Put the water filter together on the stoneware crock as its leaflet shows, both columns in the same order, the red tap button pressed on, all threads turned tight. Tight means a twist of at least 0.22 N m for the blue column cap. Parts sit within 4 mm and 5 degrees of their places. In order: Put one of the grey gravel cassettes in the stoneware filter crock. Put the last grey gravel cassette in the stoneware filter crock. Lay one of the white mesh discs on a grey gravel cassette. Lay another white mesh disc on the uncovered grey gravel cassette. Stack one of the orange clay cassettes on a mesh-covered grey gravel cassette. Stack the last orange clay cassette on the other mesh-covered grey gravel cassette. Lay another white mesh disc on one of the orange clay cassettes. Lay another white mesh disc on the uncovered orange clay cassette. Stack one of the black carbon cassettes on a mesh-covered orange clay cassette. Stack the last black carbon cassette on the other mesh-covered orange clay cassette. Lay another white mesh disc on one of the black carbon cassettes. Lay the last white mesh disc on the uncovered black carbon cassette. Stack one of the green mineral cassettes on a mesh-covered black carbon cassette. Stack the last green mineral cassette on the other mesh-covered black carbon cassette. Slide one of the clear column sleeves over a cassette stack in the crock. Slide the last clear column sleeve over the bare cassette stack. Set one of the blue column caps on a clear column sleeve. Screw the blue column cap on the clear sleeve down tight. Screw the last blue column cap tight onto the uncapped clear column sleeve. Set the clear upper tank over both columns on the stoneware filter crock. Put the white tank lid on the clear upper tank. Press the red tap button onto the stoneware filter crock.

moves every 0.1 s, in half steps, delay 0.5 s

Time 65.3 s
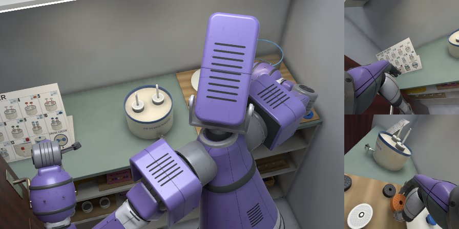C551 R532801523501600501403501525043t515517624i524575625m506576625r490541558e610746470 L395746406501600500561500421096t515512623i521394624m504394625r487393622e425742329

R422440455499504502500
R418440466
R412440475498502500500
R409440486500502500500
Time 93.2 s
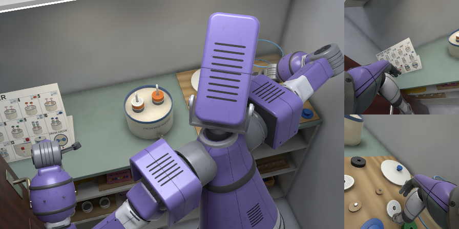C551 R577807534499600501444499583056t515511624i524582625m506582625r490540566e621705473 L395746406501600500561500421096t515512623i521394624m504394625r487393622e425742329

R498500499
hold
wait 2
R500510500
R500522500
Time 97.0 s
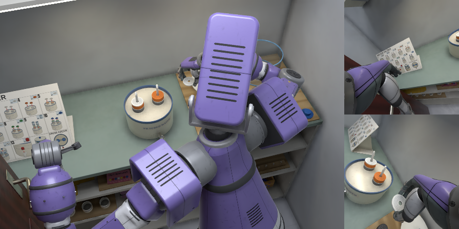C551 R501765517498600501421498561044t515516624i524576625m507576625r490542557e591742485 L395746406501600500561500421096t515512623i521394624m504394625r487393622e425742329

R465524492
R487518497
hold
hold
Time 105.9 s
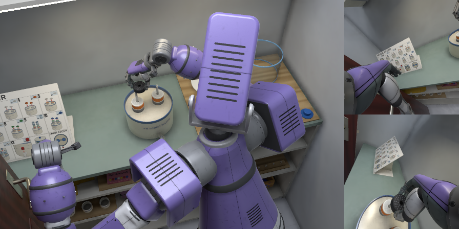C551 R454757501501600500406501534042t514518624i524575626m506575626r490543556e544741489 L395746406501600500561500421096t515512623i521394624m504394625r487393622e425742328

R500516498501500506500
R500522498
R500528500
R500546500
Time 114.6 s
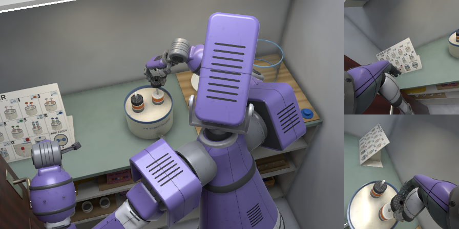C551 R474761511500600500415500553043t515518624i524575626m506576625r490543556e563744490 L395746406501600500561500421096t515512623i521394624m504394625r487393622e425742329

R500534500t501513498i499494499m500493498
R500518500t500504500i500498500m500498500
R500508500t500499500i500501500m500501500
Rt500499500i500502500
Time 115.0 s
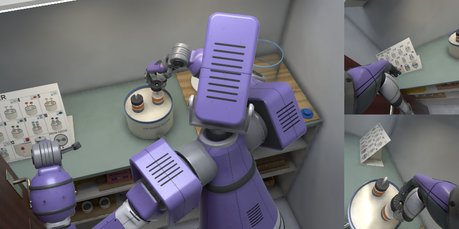C551 R474769511499600499415499553042t515518624i524574626m506576625r490543556e565747488 L395746406501600500561500421096t515512623i521394624m504394625r487393622e425742329

Rt500499500i500502500m500502500
Rt500498500i500502500m500502500
Rt500495500i500506500m500506500r500499502
Rm500504500r500499505
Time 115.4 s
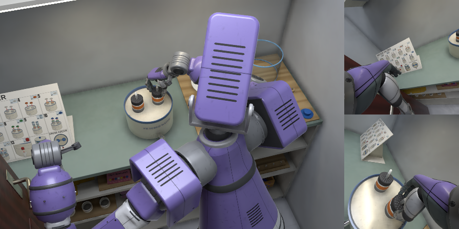C551 R474776511499600499415499553043t515517625i524575626m506576626r490543556e566749487 L395746406501600500561500421096t515512623i521394624m504394625r487393622e425742329

Rr500497506
R500498500r500498506
R500482500r500499505
R504462501
R519432502r500500502
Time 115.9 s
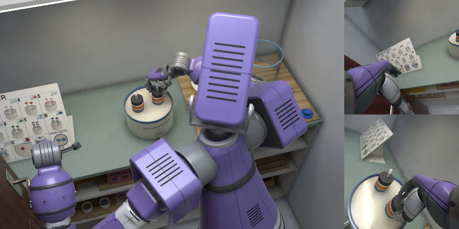C551 R474776511499600499415499553052t515513625i524580626m506581626r490542557e566749487 L395746406501600500561500421096t515512623i521394624m504394625r487393622e425742329

R538414504
R576436507500502500500r500500501
R609476511500506498500
R628508513500506498500
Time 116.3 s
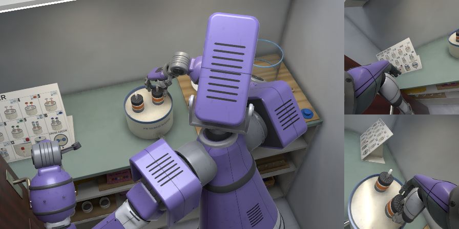C551 R474773511499600500415499553056t515511625i524582626m506582626r490540564e566748488 L395746406501600500561500421096t515512623i521394624m504394625r487393622e425742329

R628524513498504500500
R629530509498504500500
R626530503500506500500e640408447
R615528498e620372449
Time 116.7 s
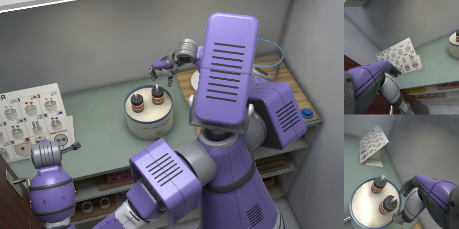C551 R486760512499600500416499555056t515511625i524582626m506582626r490540566e579742489 L395746406501600500561500421096t515512623i521394624m504394625r487393622e425742329

R597522494500504498500
R588522490e545316463
R599524485500504500500e521316456
R617524481500506502500
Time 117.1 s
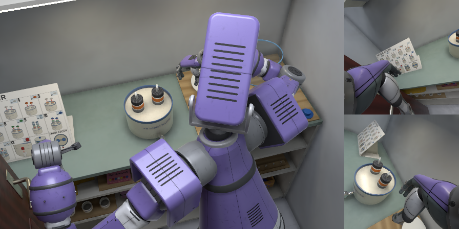C551 R514764514498600500418498558056t515511625i524582626m506582626r490540566e609729480 L395746406501600501561500421096t515512623i521394624m504394625r487393622e425742329

R625526471500506500500
R623530465500506500500
R620534462500504500500
R620544460500504500500
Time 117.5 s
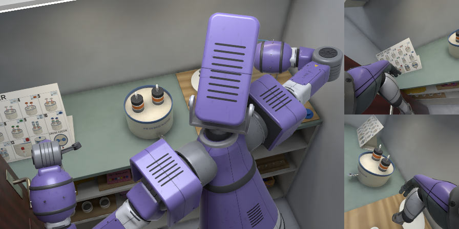C551 R535770513499600501420499560056t515511625i524582626m506582626r490540566e621692471 L395746406501600500561500421096t515512623i521394624m504394625r487393622e425742329

R608564462500504498500
R591586467498504499500
R562604475
R536608486500502498500
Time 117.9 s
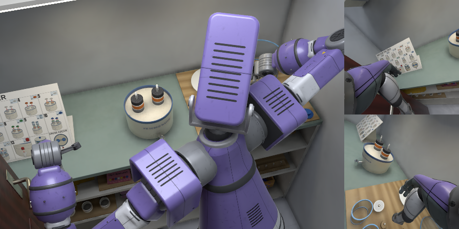C551 R561776506498600502422498563056t515511625i524582626m506582626r490540566e625676457 L395746406501600501561500421096t515512623i521394624m504394625r487393622e425742329

R515582494
R503552497
R501526498
hold
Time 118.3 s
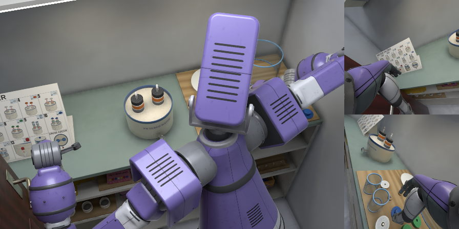C551 R583791499498600501424497565056t515511625i524582626m506582626r490540566e632687450 L395746406501600501561500421096t515512623i521394624m504394625r487393622e425742329

hold
hold
R500510500
R500522500
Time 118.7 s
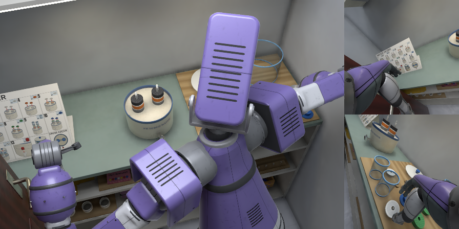C551 R586806498498600501424498565056t515511625i524582626m506582626r490540566e635700450 L395746406501600501561500421096t515512623i521394624m504394625r487393622e425742329

R500532500
R500538500
R500532500
R500524500t500502500i500497500m500497500
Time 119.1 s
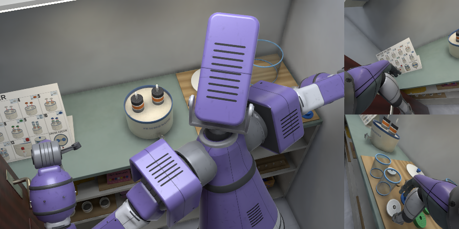C551 R586808498499600501425498566056t515511625i524582626m506582626r490540566e635701450 L395746406501600500561500421096t515512623i521394624m504394625r487393622e425742329

R500514500t500505500i500495500m500495500
R500506500m500495500
Rt500504500i500495500m500494500
Rt500504500i500495500
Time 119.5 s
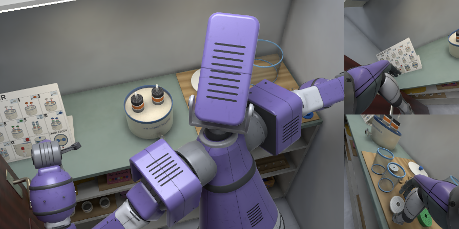C551 R586815498499600501425498566056t515511625i524582626m506582626r490540566e635708450 L395746406501600500561500421096t515512623i521394624m504394625r487393622e425742329

R500500500t500499500
Rt500504499i499499499m500499499r500500499
R500498500t500508499i499498500m500497499r500500497
R500484500m500498499
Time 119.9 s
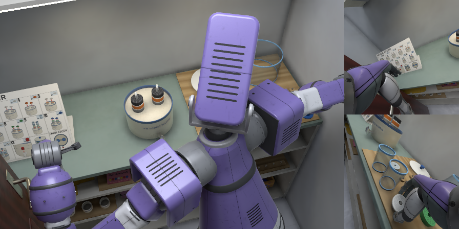C551 R586817498499600501425498566047t515515625i524577626m506577626r490540566e635709450 L395746406501600500561500421096t515512623i521394624m504394625r487393622e425742329

R500466500t500508499i500496500m500496499r500500497
R501444498m500495499r500500497
R500424500
R492406502r500500497
R479392505
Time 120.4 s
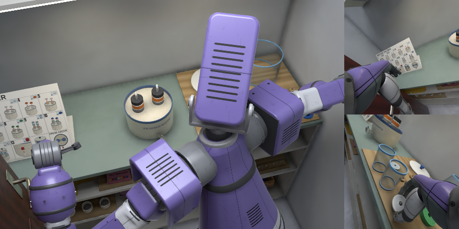C551 R586816498499600502425498566044t515516624i524576626m506575625r490540564e635708450 L395746406501600500561500421096t515512623i521394624m504394625r487393622e425742329

R455390510498496500500
R426402517498492500500t501508499r500501498
R402424521500490500500
R390448523500490502500
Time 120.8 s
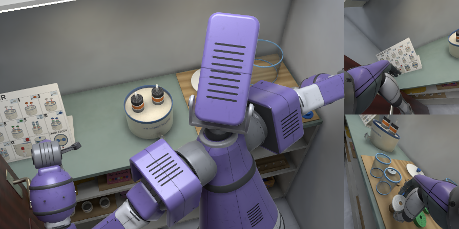C551 R586802498499600502425498566044t515516624i524575626m506575625r490540561e634693449 L395746406501600500561500421096t515512623i521394624m504394625r487393622e425742329

R381462528500490502500
R377470529500490502500
R376470525500490502500
R379472520502490501500e488572556
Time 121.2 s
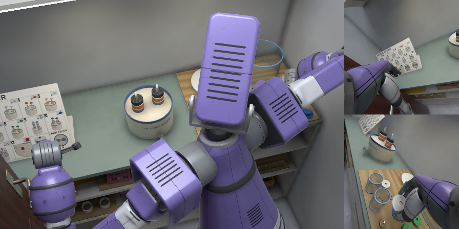C551 R574781500499600501422499563044t515517624i524575626m506575625r490541558e626674454 L395746406501600500561500421096t515512623i521394624m504394625r487393622e425742329

R396474514502492501500e502606545
R424480509500494502500e507614531
R453486509502496501500e507622513
R463490507e500660502
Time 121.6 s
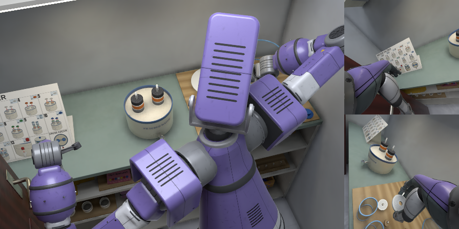C551 R549773506499600500418499557043t515517624i524575626m506575625r490541558e619678467 L395746406501600500561500421096t515512623i521394624m504394625r487393622e425742329

R460488503500496502500e478658503
R457488502500496500500
R443492501500496500500
R414482500502494500500
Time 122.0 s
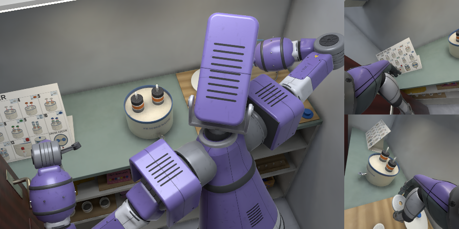C551 R529768508499600500415499553043t516517624i524575626m506575625r490541558e620703474 L395746406501600500561500421096t515512623i521394624m504394625r487393622e424742329

R390476495500490500500
R378470489500490500500
R376470486502490500500
R375472482502490501500
